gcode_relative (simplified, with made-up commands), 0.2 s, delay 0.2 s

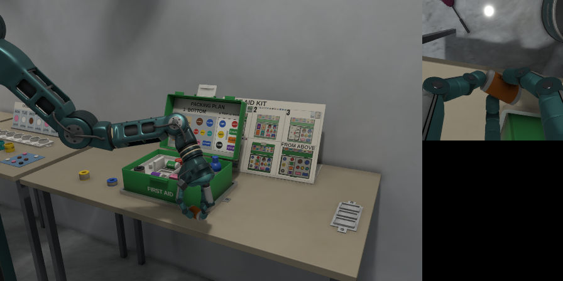R 610 2 879, 3 -4 -100, -71 71 -5, 29, tips 0 -19 152, 20 12 154, -23 13 154. Base. Camera 731 -866 1391, -9 94 -33, 100 8 -3

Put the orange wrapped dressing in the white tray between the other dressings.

G91 G1 X0.1 Y-1.7 Z0.4 A0.0 B0.0 C0.0 S14.1
M100 (base) -0.4 0.0 0.2
